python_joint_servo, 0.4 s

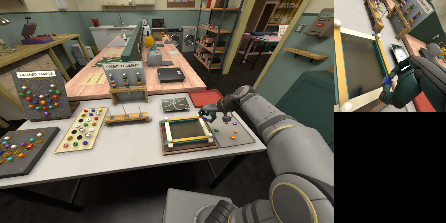R joints -46 -8 -51 106 28 61 -68, 447 37 116, 0 0 -100, 62 79 0, 7, tips 15 25 91, 15 51 92, 6 38 53. Torso joints 407. Base. Head 8 42. Camera 39 170 528, 73 10 -68, 14 -99 0
arm.servo_j([-0.797, -0.146, -0.889, 1.848, 0.493, 1.060, -1.190])
arm.gripper.move(0.007)
arm.move_thumb(0.015, 0.025, 0.091)
arm.move_index(0.015, 0.051, 0.092)
arm.move_middle(0.006, 0.038, 0.053)
torso.move(0.407)
base.move(0.000, 0.000, 0.000)
head.move(0.140, 0.731)

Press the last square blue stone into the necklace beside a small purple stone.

arm.servo_j([-0.797, -0.150, -0.886, 1.849, 0.489, 1.058, -1.186])
arm.gripper.move(0.000)
arm.move_thumb(0.015, 0.034, 0.086)
arm.move_index(0.017, 0.042, 0.088)
arm.move_middle(0.006, 0.037, 0.054)
base.move(0.006, 0.089, 0.138)
